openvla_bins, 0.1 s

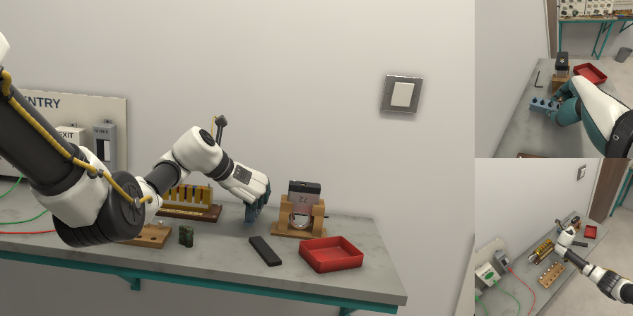R 43 99 958, 13 59 80, 95 16 -27, 8, tips 15 30 124, 16 62 126, 6 44 69, -10 40 61, -21 40 55. Base. Camera 441, 7 -95 -29

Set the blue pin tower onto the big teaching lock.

122 129 115 128 130 129 0 128 128 128 128 128 128 128 128 126 128 129 127 128 128 127 128 128 128
